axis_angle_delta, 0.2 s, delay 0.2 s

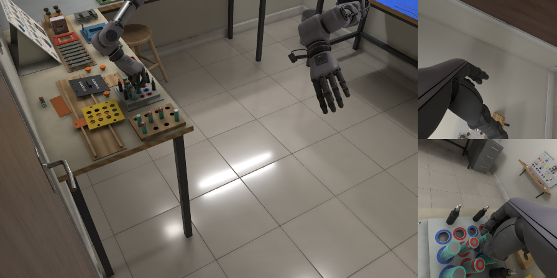R 234 -427 865, 0 0 -100, -9 100 0, 11, tips 15 34 124, 22 59 125, 5 60 125, -12 42 56, -28 40 51. L 480 332 1126, 34 53 -78, -92 2 -39, 96, tips 15 12 123, 26 -105 124, 5 -106 125, -16 -106 122, -40 -102 103. Base. Camera 1366 306 1778, -68 -25 -69, -33 94 -2

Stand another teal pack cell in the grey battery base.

right position: 0.0 0.0 0.0; gripper: 1.0; thumb: 0.0 0.0 0.0; index: 0.0 0.1 0.0; middle: 0.0 0.1 0.0; ring: 0.0 0.1 0.0; little: 0.0 0.0 0.0
left position: 0.0 0.0 0.0
base: 0.0 0.0 0.0
